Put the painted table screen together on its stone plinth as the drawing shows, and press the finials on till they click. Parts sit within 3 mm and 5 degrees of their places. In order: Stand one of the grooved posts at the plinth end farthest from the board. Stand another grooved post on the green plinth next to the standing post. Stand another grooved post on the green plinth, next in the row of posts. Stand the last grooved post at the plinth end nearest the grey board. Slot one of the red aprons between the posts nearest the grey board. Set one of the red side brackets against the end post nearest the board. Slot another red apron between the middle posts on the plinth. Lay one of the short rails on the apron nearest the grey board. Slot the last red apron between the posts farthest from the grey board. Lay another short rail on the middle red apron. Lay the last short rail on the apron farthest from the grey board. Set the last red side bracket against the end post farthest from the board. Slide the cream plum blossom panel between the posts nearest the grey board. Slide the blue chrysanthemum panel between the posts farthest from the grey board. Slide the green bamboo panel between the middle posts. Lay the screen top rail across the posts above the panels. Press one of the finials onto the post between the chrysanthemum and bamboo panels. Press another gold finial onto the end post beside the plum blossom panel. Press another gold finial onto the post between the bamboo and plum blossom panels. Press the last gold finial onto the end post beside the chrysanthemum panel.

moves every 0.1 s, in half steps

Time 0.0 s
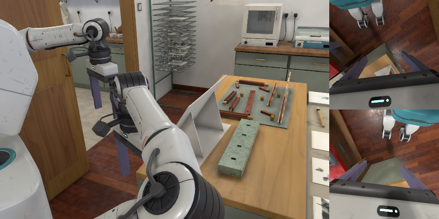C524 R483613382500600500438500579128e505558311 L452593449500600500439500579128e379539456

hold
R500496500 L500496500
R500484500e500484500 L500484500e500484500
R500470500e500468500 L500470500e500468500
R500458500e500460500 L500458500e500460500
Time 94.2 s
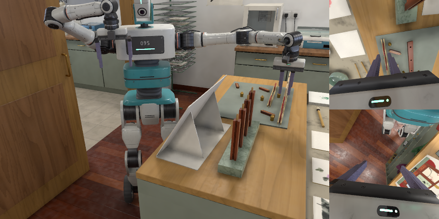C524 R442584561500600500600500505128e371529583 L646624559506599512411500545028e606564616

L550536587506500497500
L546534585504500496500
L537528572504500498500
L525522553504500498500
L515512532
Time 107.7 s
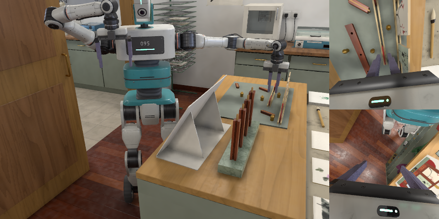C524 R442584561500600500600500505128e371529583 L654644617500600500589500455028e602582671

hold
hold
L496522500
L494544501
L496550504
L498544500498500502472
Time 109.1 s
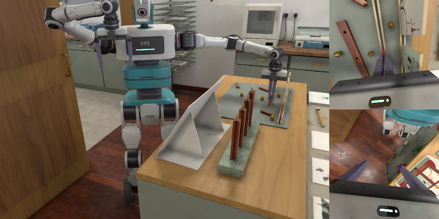C524 R442584561500600500600500505128e371529583 L653656617500600499589500455005e602583672

L500462498e500502498
L497424490e503498494
L486420460
L477434431
L473446413
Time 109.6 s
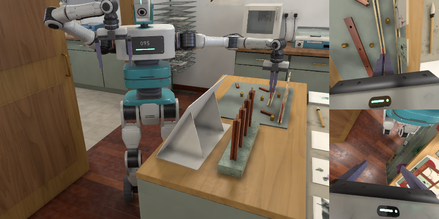C524 R442584561500600500600500505128e371529583 L650640609500600500589500455005e604581667

L467456406
L463458406
L461458406
L459458407
L457458407
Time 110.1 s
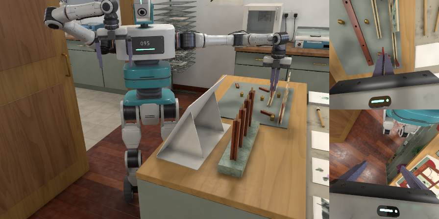C524 R442584561500600500600500505128e371529583 L640628583500600500589500455005e609574650

L455458411
L453458411
L450458413
L450458415
L446458414e485464426
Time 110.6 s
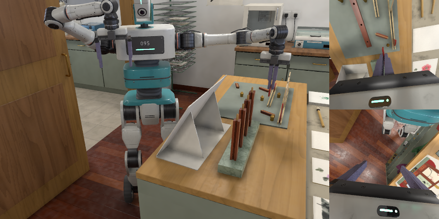C524 R442584561500600500600500505128e371529583 L627616558500600500589500455005e609567629

L444460416e481462426
L444456418
L440460420
L438460419498500500500
L436460421
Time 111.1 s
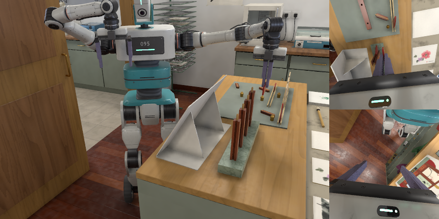C524 R442584561500600500600500505128e371530583 L611605535500600500589500455005e602558607

L433460423
L431460425
L431460427
L431462429
L429470431
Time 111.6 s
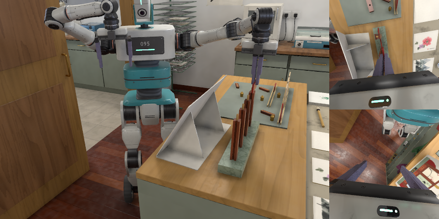C524 R442584561500600500600500505128e371530583 L592594515499600500589500455005e584550586

L434484437
L456506457
L480526480
L495526493
L500516498
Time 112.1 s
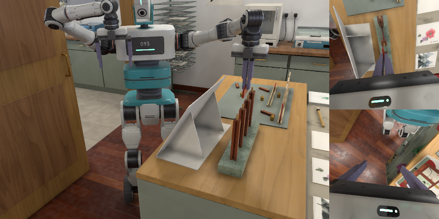C524 R442584561500600500600500505128e371530583 L581596505500600499589500455005e573550577

L500508498
hold
hold
hold
hold
L504516498
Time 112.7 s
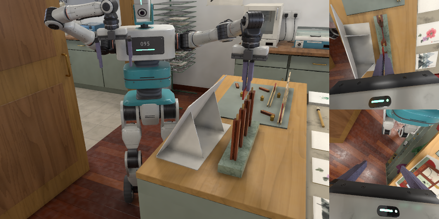C524 R442584561500600500600500505128e371530583 L581597505500600499589500455005e573550577

L508532497
L506538497
L502532498
L498524500
L500516502
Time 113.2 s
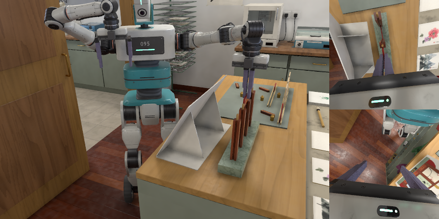C524 R442584561500600500600500505128e371530583 L582605504500600499589500455005e576554578

L500514500
L500512500
L500508500
L500502500
hold
hold
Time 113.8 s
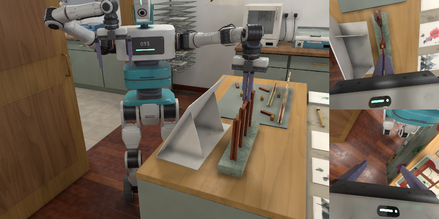C524 R442584561500600500600500505128e371530583 L582608504500600499589500455005e577555578

L500532500
L500564500
L502578500
L500576500
L500574500
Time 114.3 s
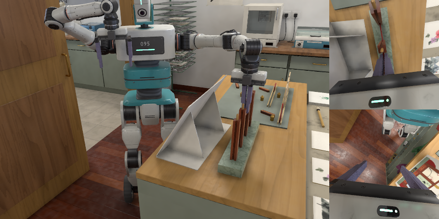C524 R442584561500600500600500505128e371530583 L582623504500600499589500455005e581563579

L498574500
L500576500
L500574500
L500568500500500502500
L500556500500500502517
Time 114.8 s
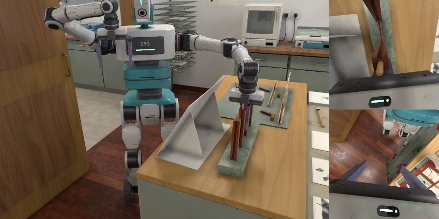C524 R442584561500600500600500505128e371530583 L582642504500600500589500455005e582572579

L498536500
L498516500
hold
L500502500
hold
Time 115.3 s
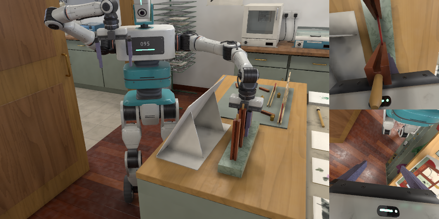C524 R442584561500600500600500505128e371530583 L582649504499600499589501455022e582574579

hold
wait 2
L500462500
L500420500500500500520
L500398502
L500394504
